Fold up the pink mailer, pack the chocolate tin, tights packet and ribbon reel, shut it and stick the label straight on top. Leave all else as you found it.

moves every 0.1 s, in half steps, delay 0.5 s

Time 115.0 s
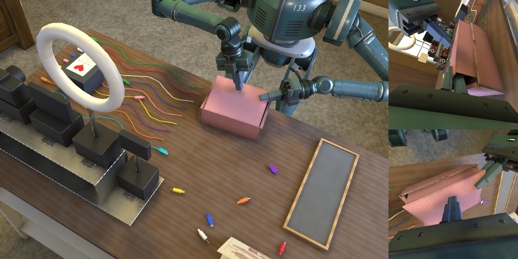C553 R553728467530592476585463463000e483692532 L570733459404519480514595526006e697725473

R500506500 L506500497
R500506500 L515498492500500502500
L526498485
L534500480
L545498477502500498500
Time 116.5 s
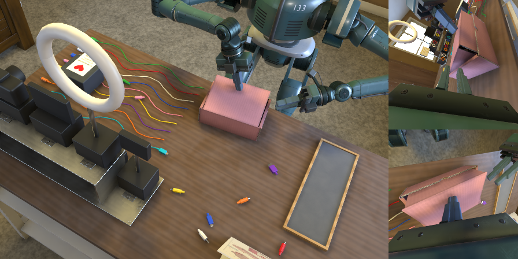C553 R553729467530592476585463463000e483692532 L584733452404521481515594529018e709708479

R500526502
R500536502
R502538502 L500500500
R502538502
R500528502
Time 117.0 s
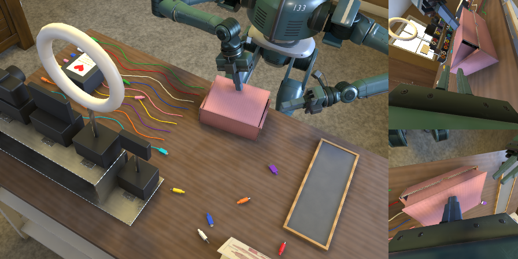C553 R553729467530592476585463463000e483692532 L587732450405522480515594531018e710702480

R500522502
R500512500
R500508500
hold
hold
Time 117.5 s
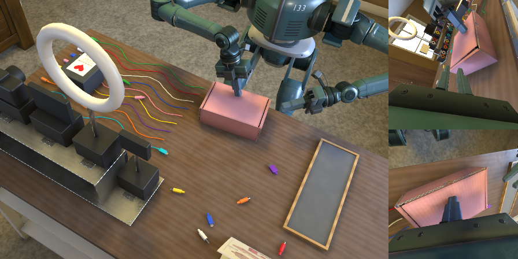C553 R553738468530592476585462463000e482697532 L588732450405522480516594531018e710702480

R496498500500500500540 L498500500502496496482
R490492501500500500540 L498498498503490492500
R486484500498500500540 L500498498505488490500
R486482500498500498540 L500496496505486490500
R488480499498500498537 L501496494503486488500
R488480499498502500500 L500498496503486488500e492508495
R488480499498502500500 L500496496503488490500
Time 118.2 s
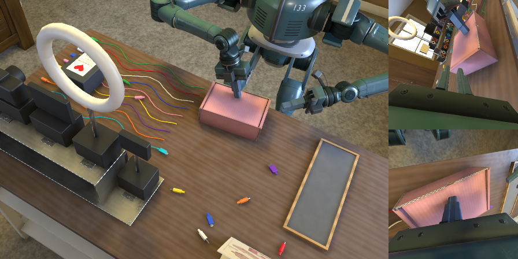C553 R553738468531592476585462463004e482697533 L587732450405524479517593532013e710703480

R488480501 L500498498505488490500
R478482500496504498500 L500496496505484487500
R442484494490518495500 L501494492509468475500
R404486492487532491500 L503488488514454463500e439488435
R382486491485542488500 L507486487517446458500e413468416
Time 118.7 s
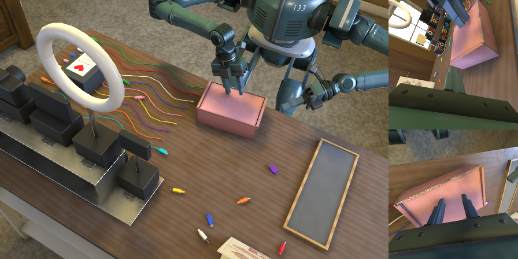C553 R550734468531592474584461463045e481696535 L588731448411533469521591537000e710704480

R378486491485544488500e466508589 L514486485515444453500e389458410
R376486491483544490500 L518488484515444451500
R372484490483544490500 L518484484515448453500
R370488490483546488500 L519482474512486459500
R370486490483546488500 L518478460514534465500
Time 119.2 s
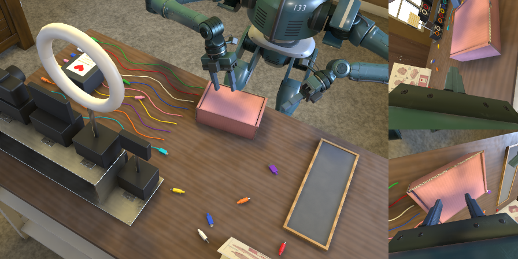C553 R535729467531588463575454453055e473697549 L588729447431554451527581552000e698702468

R372484492483546490500 L524478448515564471500
R370484492483546490500 L524480444515572475500
R368486494483546488500 L524482442515574477500
R368484494483546488500e499498530 L526482443515574475500e510500503
R368484494483546490500 L528482445513574475500e483490492
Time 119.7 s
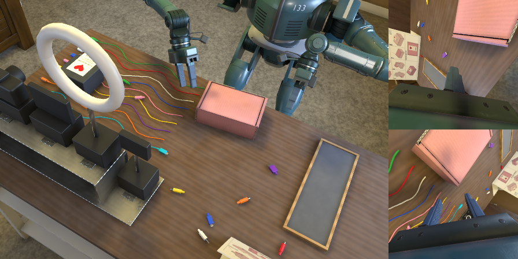C553 R502726464520578440547439436055e468699568 L592725442474579445537561570000e680693457

R368486494483546490500 L530482445513574475500e469482487
R370488496483544490500 L532482445513572475500e454476481
R378484497483542490500 L530480447513566477500
R414490499489530493500 L522486462508548483500
R458496497494516497500 L512494481503524490500
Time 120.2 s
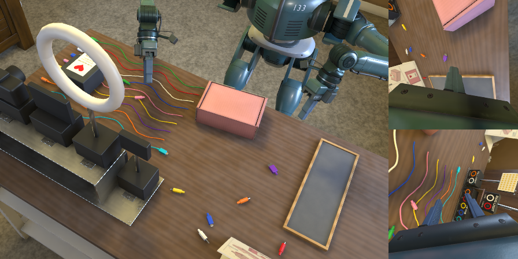C553 R472722462502568426516427433055e468700577 L598721429467591473581542541000e686693460

R490498499 L505498492500508496500
hold
hold
hold
hold
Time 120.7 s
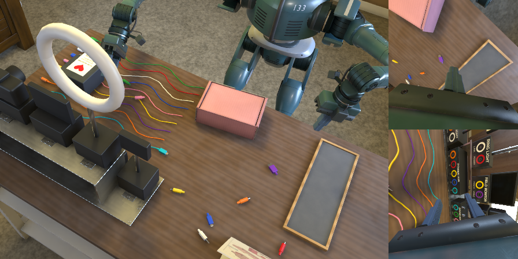C553 R440719461479558421485418444055e468701577 L605716416478598503597522490000e674688455

hold
L502500502
hold
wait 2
B498499497
B488496485
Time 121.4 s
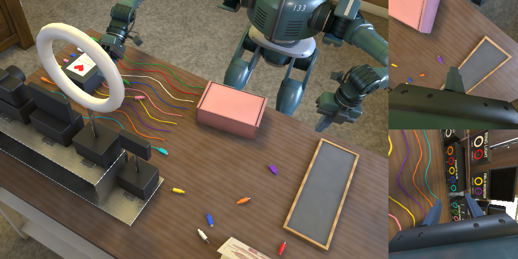C553 R439718461478557421485418445055e468701577 L606716415479598503597521488000e674688455

B473492467
B459488450
B452486441
B454486442
B462489452
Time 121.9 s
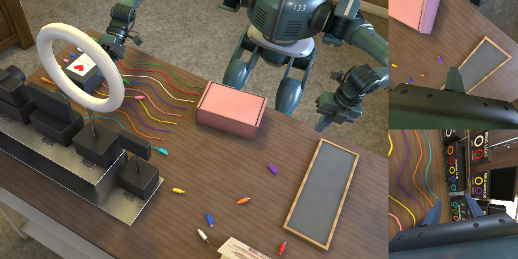C553 R439718462477557421485418445055e468701577 L605716416479598503597521488000e674688455

B476493470
hold
hold
hold
hold
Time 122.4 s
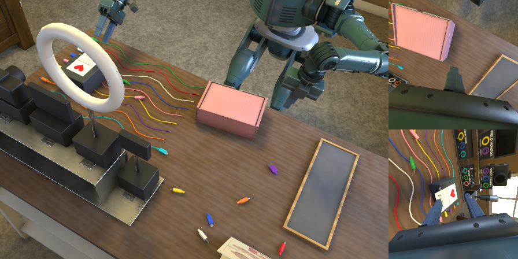C553 R428718516463557427475418449055e476701619 L583716440480598507593521470000e659688464

hold
hold
R488538479
R478572457
R472584445
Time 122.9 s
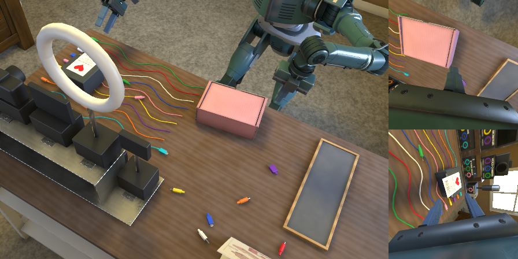C553 R427718525461557428473418449055e480701632 L579716444481598507592521467000e655688468

R470562444
R472540447
R473520449
R482508466
R490500483
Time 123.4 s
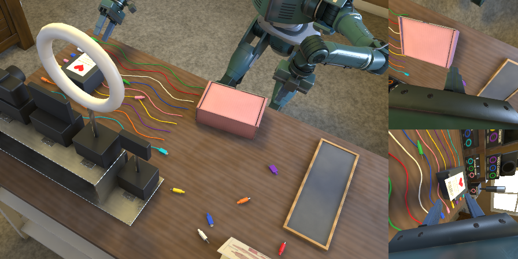C553 R423730518461557428473418449055e479705624 L579716444481598507592521467000e655688468

R496500496
hold
hold
R500500500500502500460
R500500500500502500460
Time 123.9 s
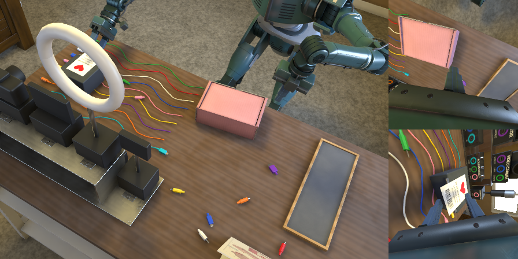C553 R418735508461557428473418449055e479707611 L579716444481598507592521467000e655688468

R500498500500500500460
R500498500500500500460
hold
hold
hold
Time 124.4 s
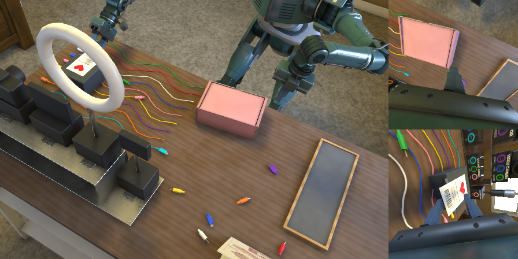C553 R418735507460557428473418450046e479707611 L579716444481598507592521467000e655688468

hold
R500502502
hold
R503488506
R508464515
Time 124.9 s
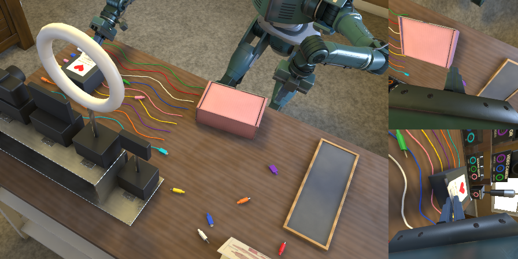C553 R418735507460557428473418450001e479707611 L579716444481598507592521467000e655688468

R513434526
R519416532
R533410532500498498500
R554412524
R580434501500498500500
R601466475500496500500
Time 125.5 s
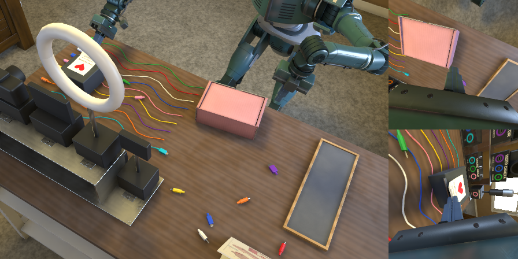C553 R419730509460557428473418450000e479705615 L579716444481598507592521467000e655688468

R614492454e501488494
R616500448500496500500
R616500448500496500500
R616500448500494500500
R616500448
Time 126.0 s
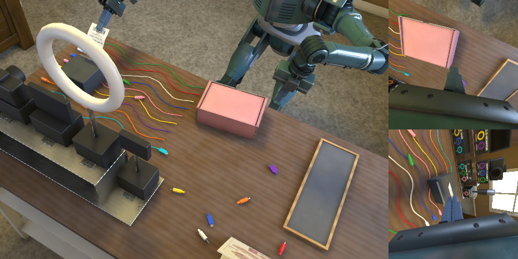C553 R430711515461557428473418450000e479699622 L579716444481598507592521467000e655688468

R618500448500496500500
R616500450500496500500
R616500450500494498500
R616500448500494498500e514488423
R618500448e519486420
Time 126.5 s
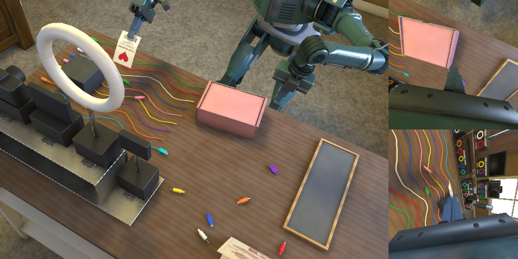C553 R460710503464557426475418448000e478697616 L579716444481598507592521467000e654688468

R616500448500496500500e525486416
R616500450500496500500
R616500450500496500500
R618500450500494500500
R618500450
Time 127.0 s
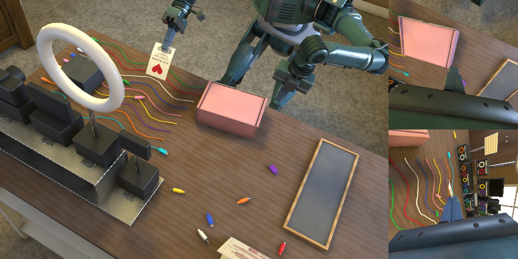C553 R490710490467558425477418447000e480696599 L579716444481598507592521467000e654688468

R616500448498496500500
R614500450498496500500
R610500452500496500500
R588498463500496500500
R548500481
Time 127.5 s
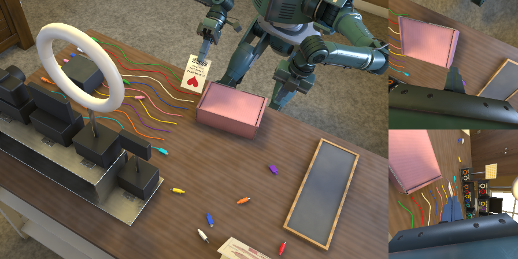C553 R523710476470558424479418446000e493692571 L579716444481598507592521467000e655688468

R515500494
hold
hold
hold
hold
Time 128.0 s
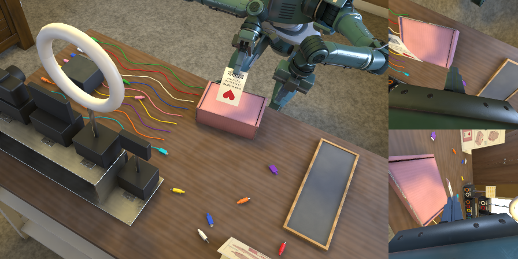C553 R549710465472558423480418446000e507690556 L579716444481598507592521467000e655688468

R489514491
R480528480500498500500
R478540480
R485542488 L494502501
R497536506 L469506505
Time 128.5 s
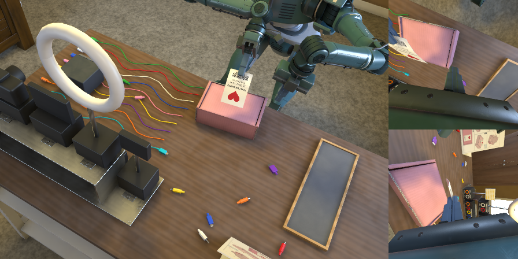C553 R551710464473557423481418446000e509690555 L579716444481598507592521467000e655688468

R506528521 L441514510
R509524527 L424518512
R509528527 L422520514
R509532525 L424522514
R510536523 L426526514498498500500
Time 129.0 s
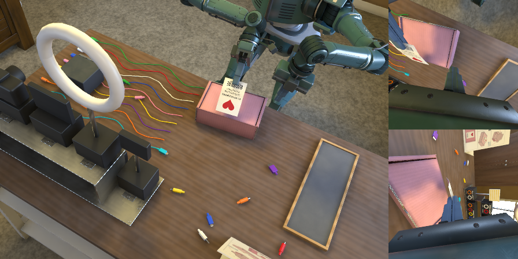C553 R547718460473557423481418446000e508694555 L578716444480598507592521467000e654688468

R506542519 L430534515
R504544517 L436542517
R503538510 L440548518500500502500
R503532506 L446550518
R502518502 L467550510
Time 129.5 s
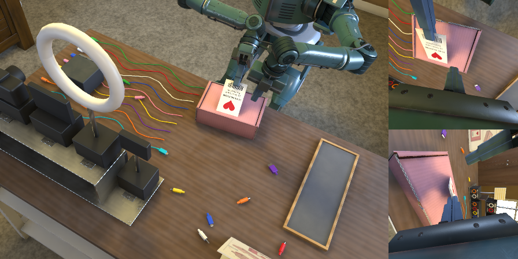C553 R549726467473557422481418446000e505698557 L559721448481598508592521467000e639688467

L487550505
L500538500
L500528500
L500514498
hold
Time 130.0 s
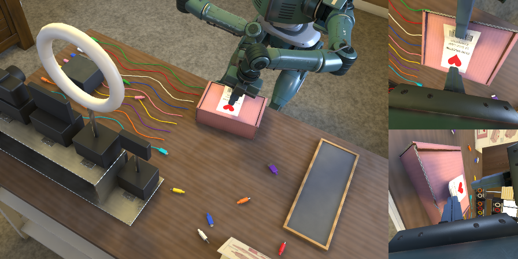C553 R550735470473557422481418446000e504704558 L543734452481598507592521468000e625693470

hold
R500498500500500500510 L500506500
R502496502
R505492511 L500498500
R508490521 L502490502
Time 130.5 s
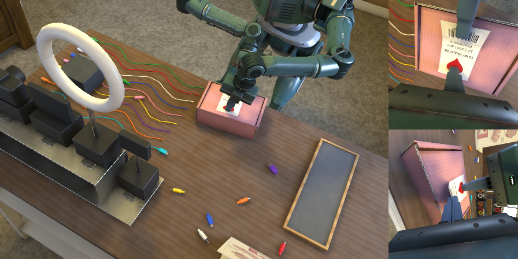C553 R550735470473557423481418446000e504704558 L543740452480598507592521468000e625696469

R512480538 L508486519
R513474552 L512490536
R495468564 L512502536
R472468571 L509512525
R458468576 L505518513
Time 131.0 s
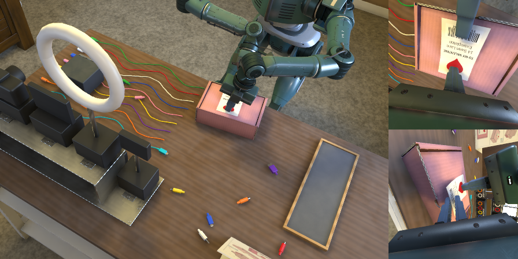C553 R551734472473557423481418446010e504703558 L543740452480598507592521468000e625696469

R455466578 L502514504
R456468576 L500500500
R458470570 L502492504
R473482545 L506488517
R488492519 L511488531
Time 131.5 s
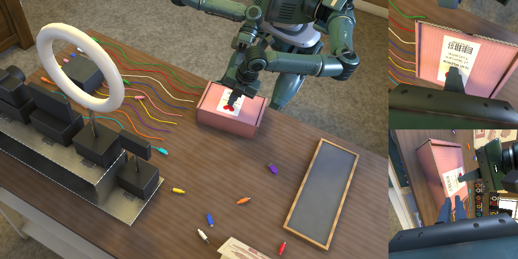C553 R549727487473557422481418446010e498700564 L546740459480598507592521468000e629696468

L513502532
L509512525
R500500498 L504518515
L500514504
L500500500
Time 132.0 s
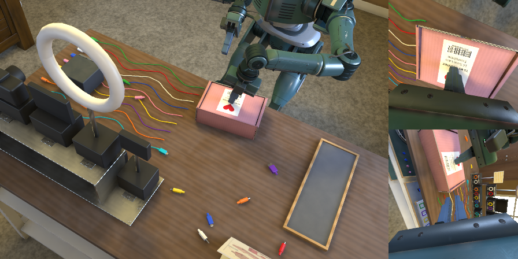C553 R540721503473557422481418446010e488696579 L546739461480598507592521468000e630696468

L500492502
L506488517e504484500
Re500498498 L512488534e514488500
L512502534
L509512525
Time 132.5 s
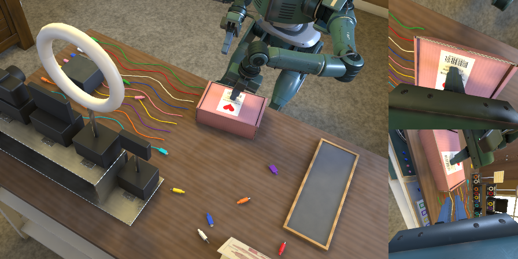C553 R540720503473557423481418446010e488696579 L548740466480598506592521468000e633697467

L505520513
L502514504
L500510500
hold
hold
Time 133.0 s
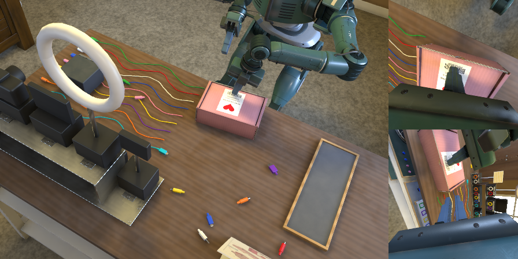C553 R540720503473557423481418446010e488696579 L550740472480598506592521468000e635696467

hold
hold
hold
R498500498
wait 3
R500500498500500500540 L509464495502500498540
R500502498500500500540 L521420490502500498540
R502500500500500500540 L539394478500500500540
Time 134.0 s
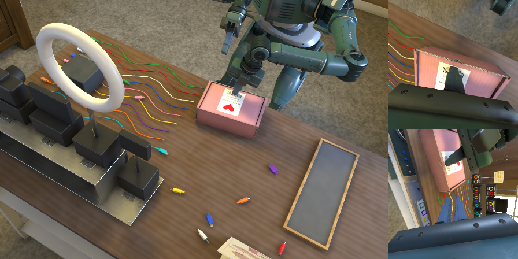C553 R540720503473557423481418446010e488696579 L550741472480598506592521468000e636696467

R502500502500500500538 L554402470500500500540
L560410466500500500540
L558418468500500500534
L538446480
L517476490
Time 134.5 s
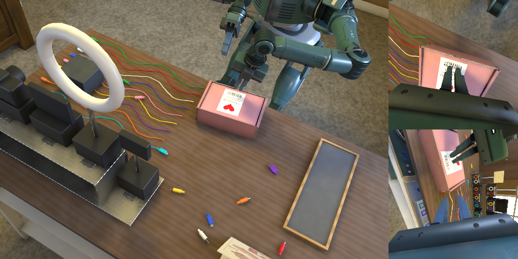C553 R540721502473557423481418446026e488696579 L553730471480598507592521468012e636693467

hold
hold
hold
hold
hold
